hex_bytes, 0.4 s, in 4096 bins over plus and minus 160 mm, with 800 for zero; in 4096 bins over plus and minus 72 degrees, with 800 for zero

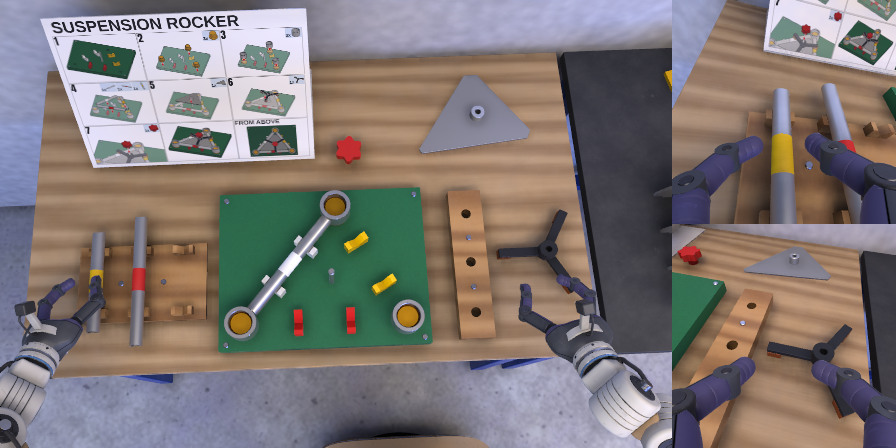R 338 1036 199, -19 59 78, 97 0 24, 45, tips 0 -31 146, 0 30 146. L -431 1084 211, 11 55 83, 97 -26 4, 33, tips 0 25 146, 0 -25 146. Base. Camera 1159, 0 96 28, 100 0 0

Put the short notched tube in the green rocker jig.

7FF803805800800800A508008008008008008006C47E2950800800800C328007FF80D8007F180D800800800
